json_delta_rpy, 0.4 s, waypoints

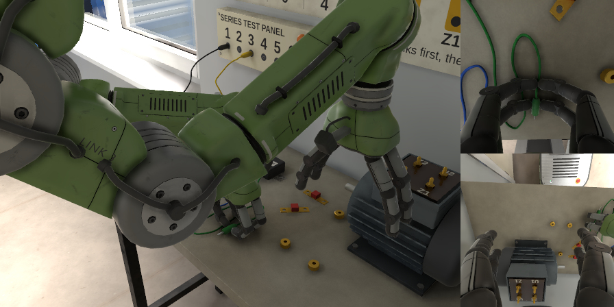R 375 -264 207, 0 0 -100, 0 100 0, 126, tips 18 -74 147, 18 74 147, -18 74 147, -18 -74 147. L 385 -25 -2, 2 -1 -100, -11 -99 0, 0, tips 19 8 131, 18 -7 131, -18 -15 130, -18 12 130. Base. Camera -78 -494 577, 59 62 -52, 71 -70 -3

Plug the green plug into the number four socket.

{"right": {"position": {"x": 0.2, "y": 0.0, "z": 0.0}}, "left": {"position": {"x": -1.0, "y": 0.1, "z": -2.7}, "rotation": {"roll": 0.0, "pitch": 0.1, "yaw": 0.0}, "thumb": {"thumb_x": 0.0, "thumb_y": -5.5, "thumb_z": -3.8}, "index": {"index_x": 0.0, "index_y": 9.6, "index_z": -5.7}, "middle": {"middle_x": 0.0, "middle_y": 7.0, "middle_z": -3.2}, "ring": {"ring_x": 0.0, "ring_y": -7.7, "ring_z": -3.9}}, "base": {"forward": 0.2, "left": 0.0, "turn_left": 0.0}}
